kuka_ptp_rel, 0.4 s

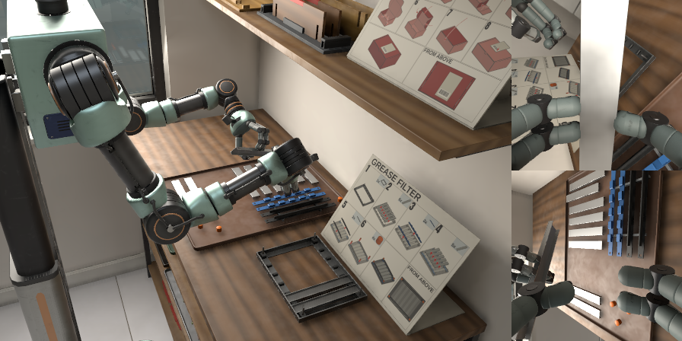R joints 16 6 95 51 -89 100, 556 -105 262, 26 71 -66, 8 -70 -71, 33, tips 0 -26 129, 12 25 131, -12 24 130. L joints 19 0 81 59 -90 -49, 547 41 246, 10 -85 -52, -53 40 -75, 23, tips 0 21 129, 12 -19 130, -12 -19 130. Torso joints 945. Base. Camera 25 -1093 974, 35 77 -53, 92 -40 2

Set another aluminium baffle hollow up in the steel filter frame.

R: PTP_REL {A1 -3.82, A2 -0.38, A3 2.59, A4 30.88, A5 -0.81, A6 5.71}
R: GRIP(32.6)
L: PTP_REL {A1 0.28, A2 -0.81, A3 3.46, A4 22.81, A5 -0.21, A6 -19.87}
L: GRIP(8.5)
